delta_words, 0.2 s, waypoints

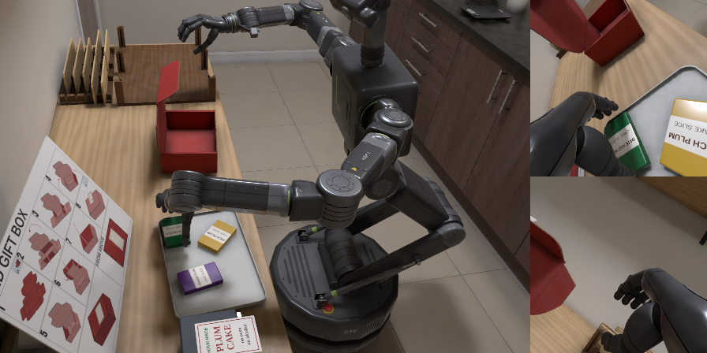R -194 636 1424, -65 64 -40, -55 -77 -34, 50, tips 15 14 124, 21 79 125, 4 80 126, -13 80 121, -28 82 109. L -146 817 796, -8 100 -3, 33 0 -94, 96, tips 15 12 123, 21 -106 124, 4 -106 126, -12 -107 122, -28 -104 102. Base. Camera 853, 5 63 77, 100 -7 0

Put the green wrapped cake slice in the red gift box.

R right 0 open 1t500500500i500500500m500500499r500500500l500500500 L right 2 down 9 near 4 tipaway 0t500500500i500500500m500500500r500501500l500500500 B500500500
